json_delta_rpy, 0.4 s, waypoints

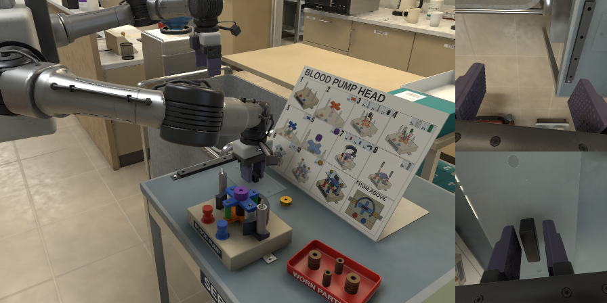R 543 -273 22, 0 0 -100, -98 -19 0, 28. L 520 -8 250, 0 0 -100, 0 -100 0, 94. Base. Camera 156 -1045 563, 33 81 -48, 92 -38 -1

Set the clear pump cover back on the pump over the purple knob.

{"right": {"position": {"x": 0.0, "y": -0.1, "z": 0.1}, "grip": 0.00}, "base": {"forward": 0.0, "left": 0.1, "turn_left": 0.0}}
